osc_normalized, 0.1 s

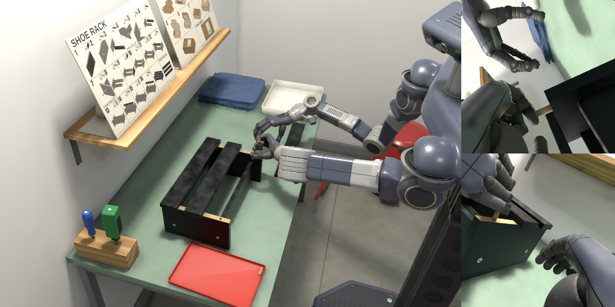R 569 -302 111, 35 38 -86, 76 42 50, 73, tips 15 3 125, 21 91 126, 4 91 126, -12 91 121, -27 91 109. L 595 -152 161, 95 7 -31, -8 100 0, 7, tips 17 -31 106, 18 -63 108, 7 -43 74, -10 -41 66, -21 -39 59. Base. Camera 289 1013 1093, 25 -75 -62, -95 -32 0

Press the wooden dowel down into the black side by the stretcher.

[0.000, 0.000, 0.000, 0.000, 0.000, 0.000, -0.51, 0.000, 0.000, 0.000, 0.000, 0.000, 0.000, 0.000, 0.000, 0.000, 0.000, 0.000, 0.000, 0.000, 0.000, 0.000, 0.001, -0.001, -0.018, 0.000, 0.000, 0.000, 0.86, 0.000, 0.000, 0.000, 0.000, 0.000, 0.000, 0.000, 0.000, 0.000, 0.000, 0.000, 0.000, 0.000, 0.000, 0.000, 0.000, 0.000, 0.000]
